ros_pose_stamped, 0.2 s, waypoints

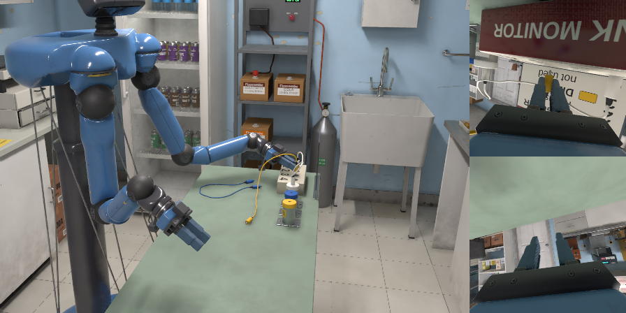R 460 -438 159, 81 -17 -57, 21 98 0, 34. L 665 362 95, 86 -39 -33, 41 91 0, 14. Base. Camera 751 -1561 815, -17 93 -34, 98 18 1
right_pose: {position: {x: 0.4598, y: -0.4383, z: 0.1592}, orientation: {x: 0.092, y: 0.880, z: -0.048, w: 0.463}}
right_gripper: {position: 0.0336}
left_pose: {position: {x: 0.6647, y: 0.3620, z: 0.0946}, orientation: {x: 0.172, y: 0.797, z: -0.122, w: 0.566}}
left_gripper: {position: 0.0145}
base: {forward: 0.0000, left: 0.0000, turn_left: 0.000}

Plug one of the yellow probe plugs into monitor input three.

right_pose: {position: {x: 0.4596, y: -0.4384, z: 0.1592}, orientation: {x: 0.092, y: 0.880, z: -0.048, w: 0.463}}
left_pose: {position: {x: 0.6640, y: 0.3625, z: 0.0866}, orientation: {x: 0.172, y: 0.797, z: -0.122, w: 0.565}}
left_gripper: {position: 0.0003}
base: {forward: 0.0001, left: -0.0001, turn_left: 0.000}
